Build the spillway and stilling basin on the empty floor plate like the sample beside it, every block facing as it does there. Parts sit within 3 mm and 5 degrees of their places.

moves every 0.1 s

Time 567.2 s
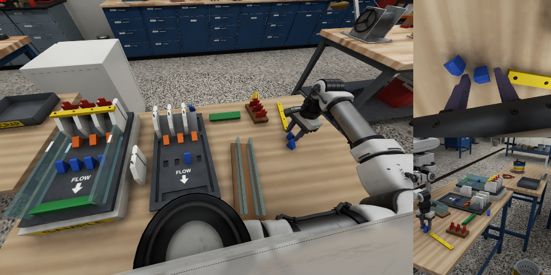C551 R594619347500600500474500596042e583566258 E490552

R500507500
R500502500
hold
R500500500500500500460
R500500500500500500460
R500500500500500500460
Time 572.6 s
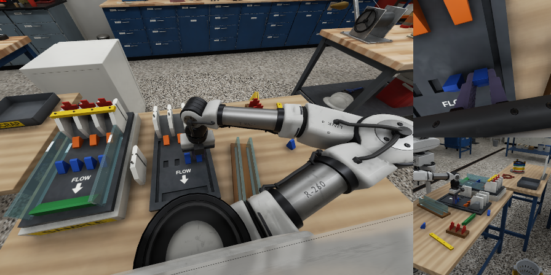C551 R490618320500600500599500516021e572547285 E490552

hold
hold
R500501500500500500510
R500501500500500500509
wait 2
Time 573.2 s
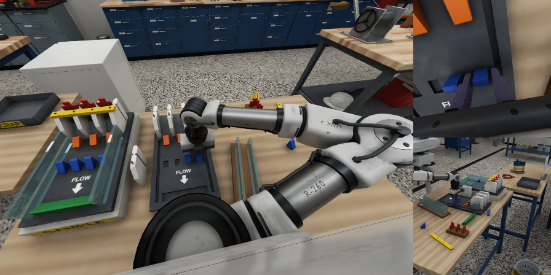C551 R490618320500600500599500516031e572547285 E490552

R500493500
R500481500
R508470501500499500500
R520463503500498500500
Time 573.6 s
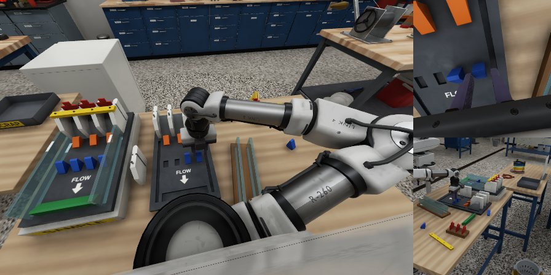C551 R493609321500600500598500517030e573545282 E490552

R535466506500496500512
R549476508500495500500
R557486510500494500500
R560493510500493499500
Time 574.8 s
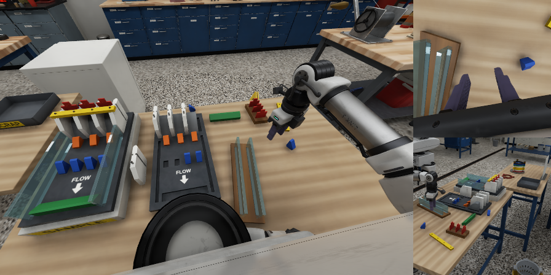C551 R566599332499600500588501547042e583556245 E490552

R558506510500493499500
R553509509501495499500
R543512508501496499500
R532516507500497499500
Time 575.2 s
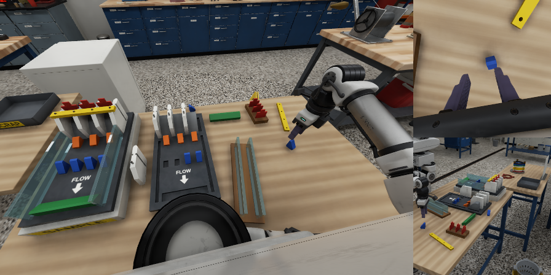C551 R587603335499600500584501554042e583559246 E490552

R520517505500498499500
R509516503
R503511501
hold
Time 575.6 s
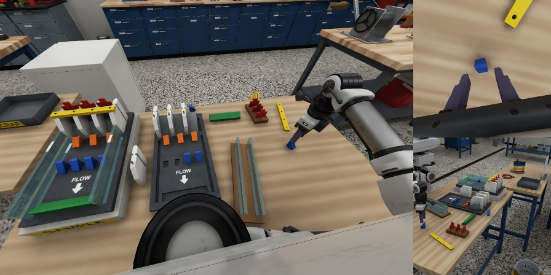C551 R591609336500600500584500555042e584563247 E490552

hold
hold
R499510500500499500500
R498519500
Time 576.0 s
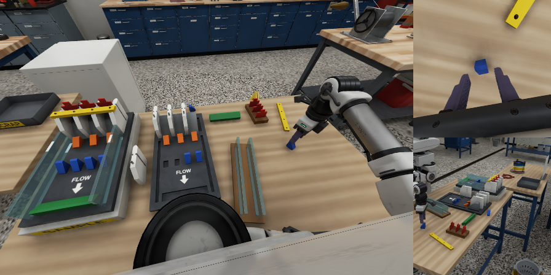C551 R590612336500600500583500556042e584563247 E490552

R498524500500499500500
R499522501
R500518500
R500513500
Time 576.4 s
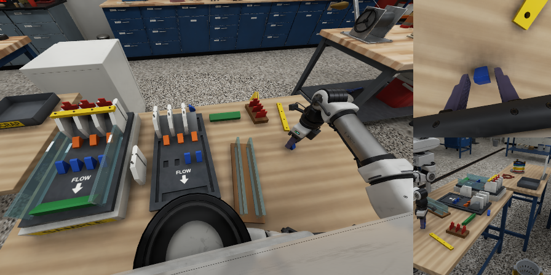C551 R590620336500600500583500556042e584568246 E490552

hold
R500502500
R500500500500500500460
R500500500500500500460
R500500500500500500460
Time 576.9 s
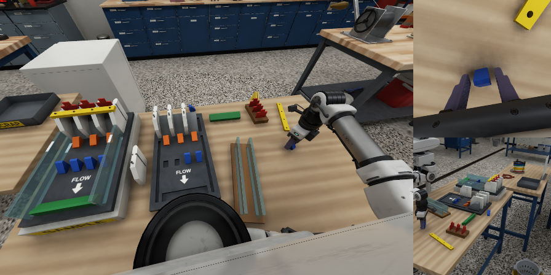C551 R590621336500600500583500556036e584569246 E490552

R500500500500500500465
hold
hold
R500499500
R500494500
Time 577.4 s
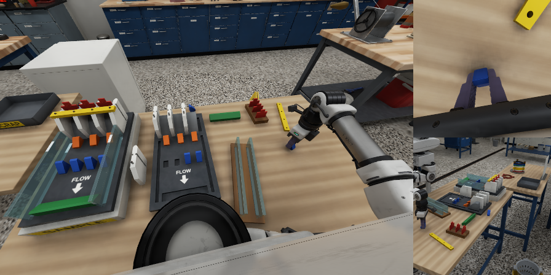C551 R590621336500600500583500556021e584569246 E490552

R500489500
R500487500
R500488500
R500493500
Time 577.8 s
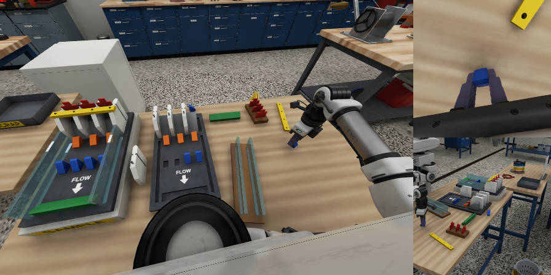C551 R590616336500600500583500556021e584566246 E490552

hold
hold
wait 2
R497486500
R492472501500501500500
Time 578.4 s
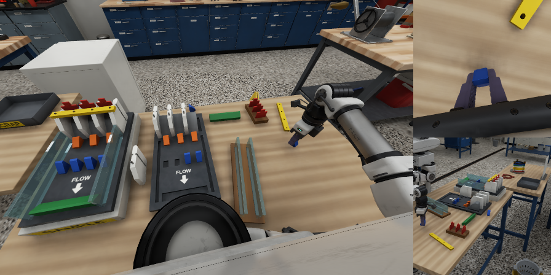C551 R589614336500600500583500556021e584565246 E490552

R476464501500503500500
R460464502500504500500
R447471502500504500500
R440481500499505500500
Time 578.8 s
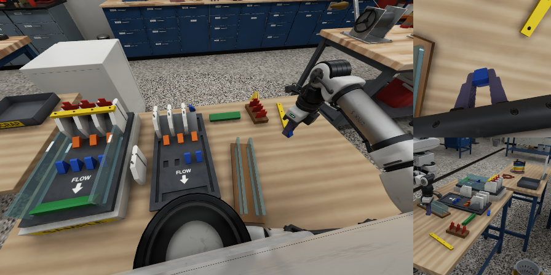C551 R574599337500600501586499552021e583556248 E490552

R437490498499505501500
R436495497500506501500
R435498496500506501500
R435500494500506501500
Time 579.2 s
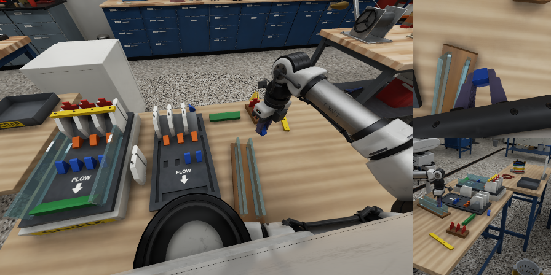C551 R547596336501600500590500544021e581551254 E490552

R435500492500506501500
R435500491500507501500e494490526
R435501489500507501500e491488530
R435501488500506501500
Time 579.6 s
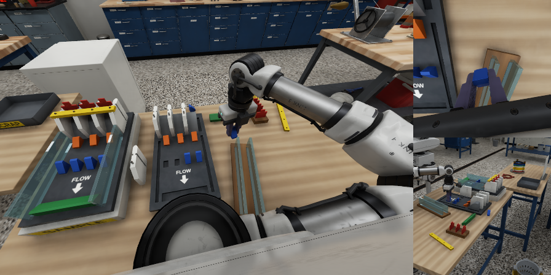C551 R519596332500600500594500535021e578545265 E490552

R436500486500506501500
R436500484500506501500e484495543
R437501483500506501500e481499548
R438502482500506501500e476503553
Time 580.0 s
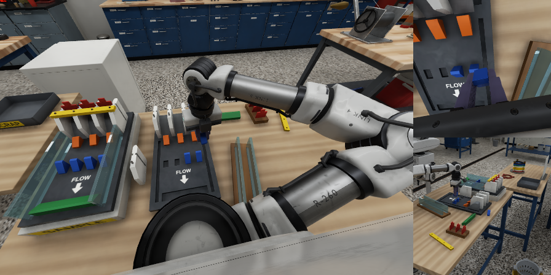C551 R491596326500600501596500527021e571541283 E490552

R438505480500506501500e469499553
R440510480500505501500e463505556
R447518481500504501500e462505549
R456525484500503501500e463500538
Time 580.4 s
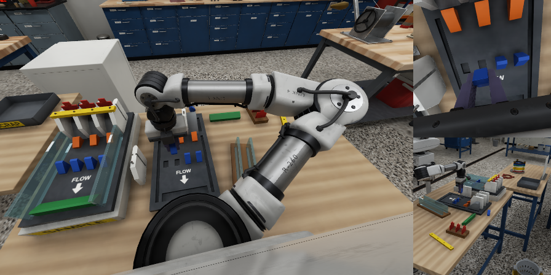C551 R466601318500600501598500520021e556542306 E490552

R471528489500503501500e473501525
R484528494e484506516
R494522498500501501500
R499514500
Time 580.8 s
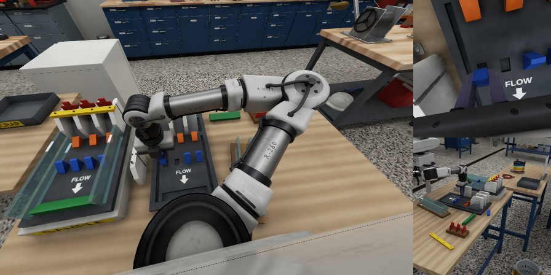C551 R458612315500600501599500517021e548543314 E490552

R500507500
R500503500
hold
hold
hold
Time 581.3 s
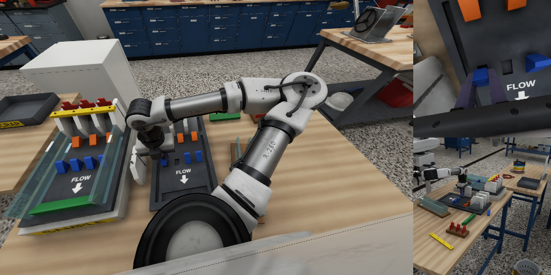C551 R458614315499600501599500517021e548544315 E490552

R501503501500500499500
R501506501
R501506501500500499500
R500506500
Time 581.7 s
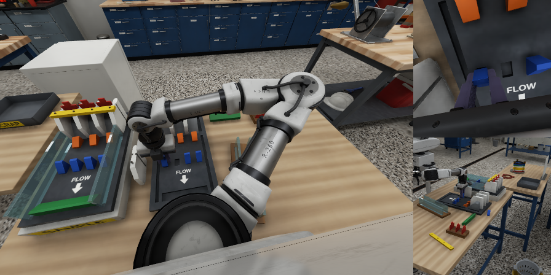C551 R458616315501600501599499517021e547544315 E490552

R500506500
R500505500
R500503500
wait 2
R500501500500500500510
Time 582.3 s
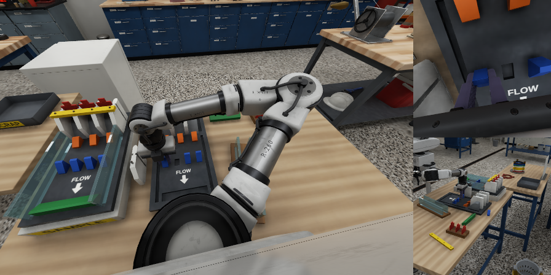C551 R458618315501600501599499517021e547545316 E490552

R500501500500500500509
hold
hold
hold
hold
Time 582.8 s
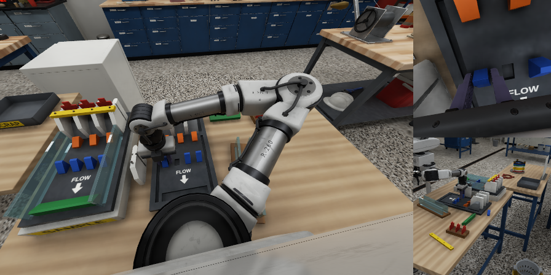C551 R458618315501600501599499517030e547545316 E490552

R500493500
R500481500
R500467500
R498454499e501495497
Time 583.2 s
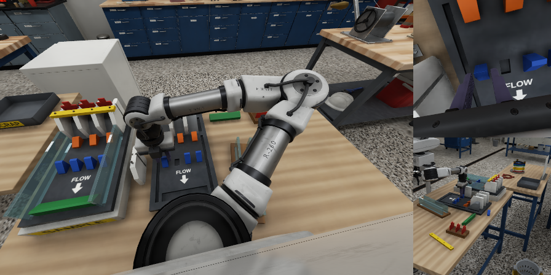C551 R458610315501600501599499517030e547542314 E490552

R492447498500500500506e494500505
R485446495499499500500e484490508
R474457492499498500500e472483512
R463475488e459494523
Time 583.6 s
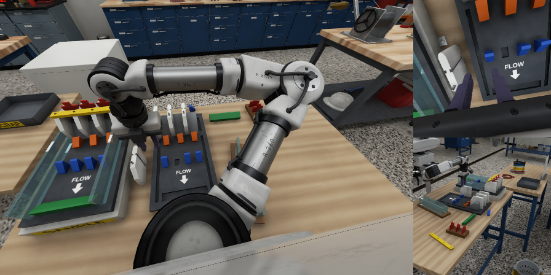C551 R451589313500600501598500518036e541538317 E490552

R460493488499499500500e456501525
R465504490e463498518
R476508493e476498511
R489511497500500501500
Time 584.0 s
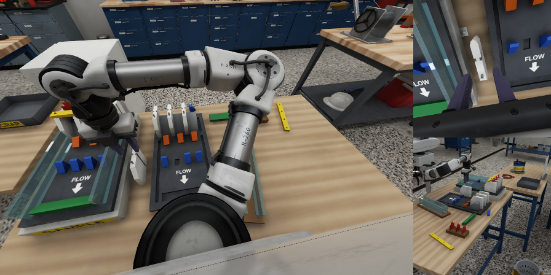C551 R437588309501600500598499519036e525537325 E490552

R497510499
hold
hold
hold
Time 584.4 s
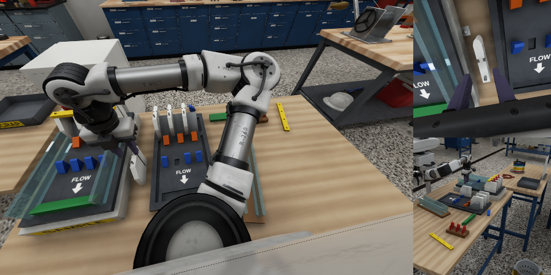C551 R436591309500600500598500519036e525539326 E490552

R501511501
R501521502
R501527501
R500526500
